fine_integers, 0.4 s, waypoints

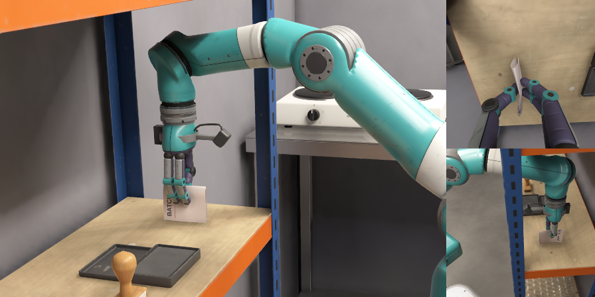R 338 -396 998, 0 1 -100, 72 70 1, 0, tips 0 -6 124, 10 6 125, -10 6 125. Camera 758 716 1380, -40 -88 -25, -91 42 -4
33775,-39585,99773,12256,28923,135,0,0,-635,12404,967,557,12467,-967,639,12461

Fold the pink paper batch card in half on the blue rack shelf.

33822,-39483,99869,12417,29290,-1615,0,0,871,11718,967,-407,11990,-967,-466,11961
